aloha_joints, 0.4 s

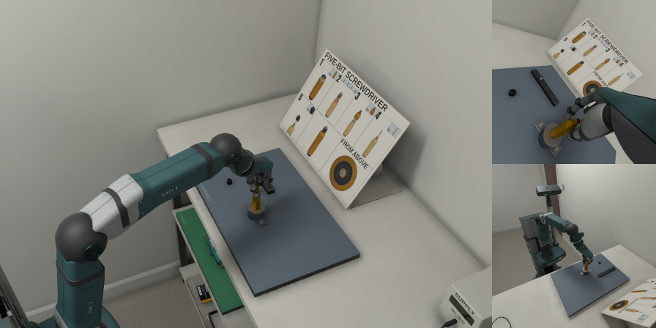R joints -5 4 87 52 0, 586 60 117, 0 0 -100, 100 9 0, 0, tips 3 37 125, 28 58 125, 6 45 70. Torso joints 322. Camera 4 -702 1068, 43 60 -67, 82 -57 1
[-0.085, 0.069, 1.513, 0.913, -0.001, 0.00, 0.003, 0.037, 0.125, 0.028, 0.058, 0.125, 0.006, 0.045, 0.070, 0.322]

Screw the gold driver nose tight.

[-0.085, 0.069, 1.513, 0.914, -0.001, 0.00, 0.019, 0.047, 0.121, 0.021, 0.047, 0.120, 0.006, 0.045, 0.069, 0.322]
